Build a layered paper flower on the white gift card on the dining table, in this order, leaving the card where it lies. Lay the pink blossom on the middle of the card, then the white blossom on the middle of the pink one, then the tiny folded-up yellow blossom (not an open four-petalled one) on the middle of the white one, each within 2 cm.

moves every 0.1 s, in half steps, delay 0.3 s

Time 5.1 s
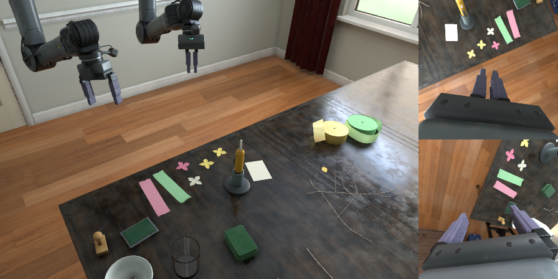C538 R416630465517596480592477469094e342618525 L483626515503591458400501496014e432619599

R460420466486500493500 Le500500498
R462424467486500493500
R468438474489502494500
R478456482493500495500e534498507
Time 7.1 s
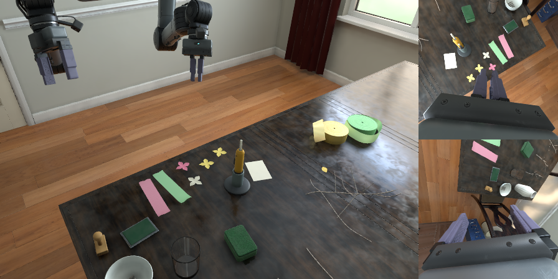C538 R400599436519589458582462457094e363617514 L491621479495588453401500512013e459619573

hold
hold
hold
hold
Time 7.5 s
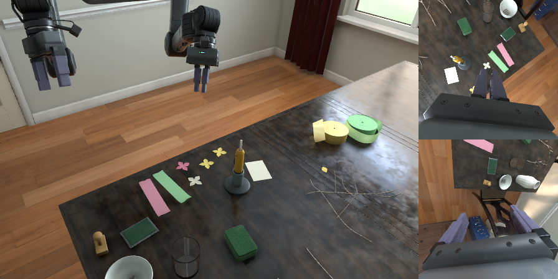C538 R400599429516589457579462452094e368617510 L493621467492588454402500518013e467619563

hold
hold
hold
hold
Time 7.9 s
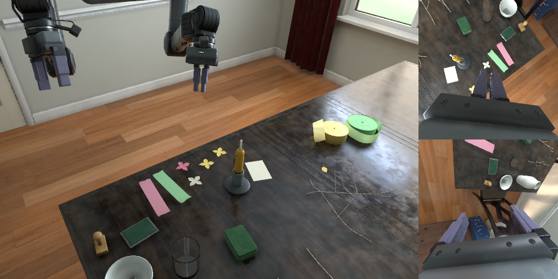C538 R399599430516589457579462452094e367617511 L493621468492588454402500518013e466619564

R500502500 L500502500
R500508500e500508500 L500508500e500508500
R500516500e500516500 L500516500e500518500
R500524500e501526497 L500524500e502526499
R500532500e502534499 L500532500e502534499
R500540500e500540500 L500540500e500540500
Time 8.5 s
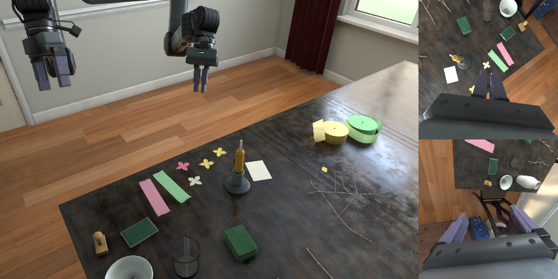C538 R399600430516589457579462452094e367619511 L493622468492588454402500518013e466620564

R500548500e498542505 L500548500e496542502
R500552500e496544509 L500552500e494540505
R500546500e497542504 L501546502e496540502
R500542500e498542501 L500542500e498540501
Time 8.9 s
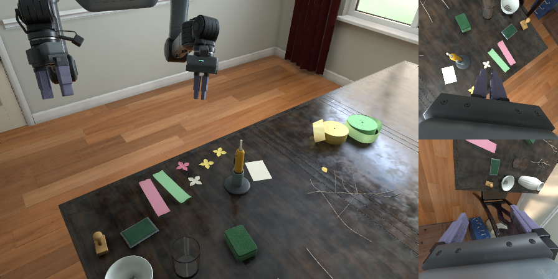C538 R399608430516589457579462452094e367627511 L493630468492588454402500518013e466629564

R500536500e502540499 L499536498e502540499
R500538500e502540499 L500538500e502540499
R500540500e500540500 L501540502e500540500
R500540500e500540500 L500540500e500540500
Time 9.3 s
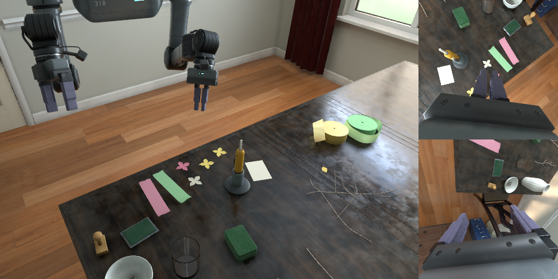C538 R399619430516589457579462452094e367636512 L493641468492588454402500518013e465638564

R500540500e498540501 L500540500e500540500
R500540500e500540500 L500540500e500540500
R500538500e501540497 L500538500e500540500
R500540500e500540500 L500540500e500540500
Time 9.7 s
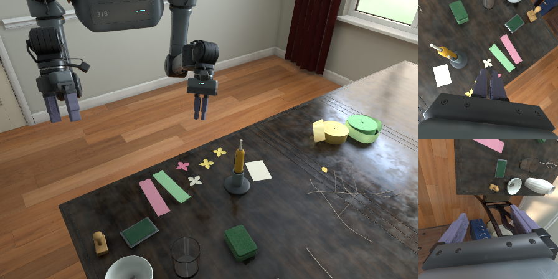C538 R399628430516589457579462452094e367645512 L493649468492588454402500518013e465646564

R500540500e500540500 L500540500e500540500
R500540500e500540500 L500542500e500540500
R500538500e502540499 L500540500e502540499
R500540500e500540500 L500538500e500540500
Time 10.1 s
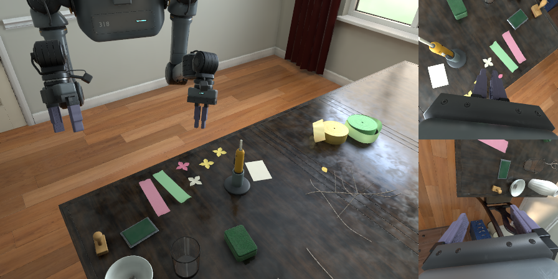C538 R399635430516589457579462452094e367652512 L493657468492588454402500518013e465653564

R500540500e498540501 L500540500e500540500
R500538500e499540498 L500538500e502540499
R500540500e500540500 L500538500e500540500
R500538500e502540499 L500538500e500540500
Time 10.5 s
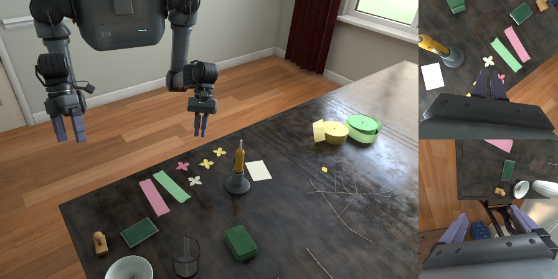C538 R399644430516589457579462452094e367661512 L493666468492588454402500518013e465662564

R500542500e500540500 L500542500e500540500
R500540500e500540500 L500540500e500540500
R500540500e500540500 L500540500e500540500
R500538500e502540499 L500538500e500540500
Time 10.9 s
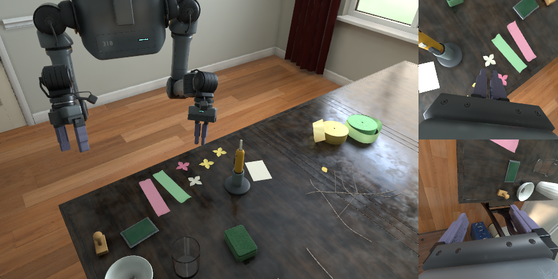C538 R399653430516589457579462452094e367670512 L493675468492588454402500518013e465671564

R500534500e502540495 L500534500e504540498
R500526500e504538489 L500528500e509540496
R500518500e503526492 L500518500e507528496
R500510500e502512499 L500508500e502512499
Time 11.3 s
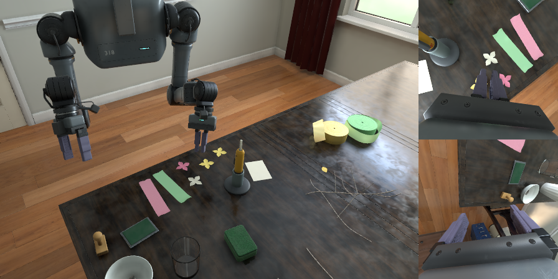C538 R399662430516589457579462452094e367679512 L493684468492588454402500518013e465680564

hold
hold
L486508503
L468516507
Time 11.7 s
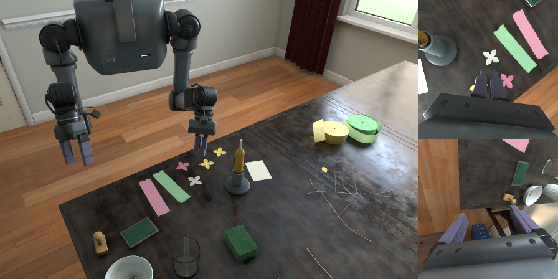C538 R399666430516589457579462452094e367684510 L493688468492588454402500518013e467686564

L447526511
L436534512
L441548512500498500500
L453556510
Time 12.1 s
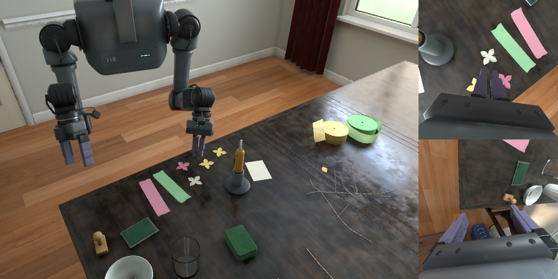C538 R399666430516589457579462452094e367684510 L489689468492588454402500518013e466686566

L470552506
L486540503
L496526500
L500518500
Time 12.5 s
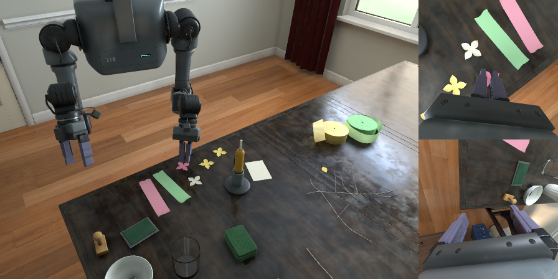C538 R399666430516589457579462452094e367684510 L476701471492588454401501517013e466686579

L502510499
hold
hold
L501510502501500502496
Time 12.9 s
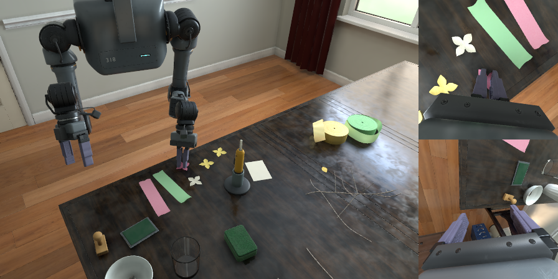C538 R399666430516589457579462452094e367684511 L475705471492588453401500517013e463686580

hold
L500510500502500499500
hold
hold
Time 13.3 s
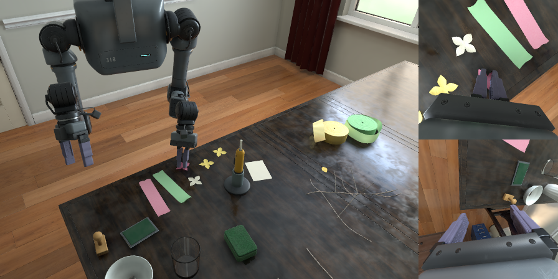C538 R399666430516589457579462452094e367684511 L475705471491588453401500517013e461686580

L498510501501500502497
hold
L499510503502500499497
L499500503502500499500
